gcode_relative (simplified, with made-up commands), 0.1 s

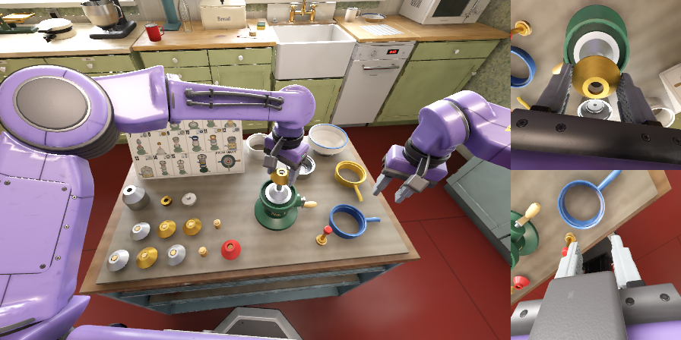R 422 -302 234, 0 0 -100, -36 -93 0, 40. L 479 -46 213, 0 0 -100, 59 81 0, 57. Base. Camera 127 4 642, 65 4 -76, 6 -100 0

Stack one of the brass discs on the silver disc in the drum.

T2 G91 G1 X-0.2 Y-0.4 Z-14.7 A0.0 B0.0 C0.0 S47.0
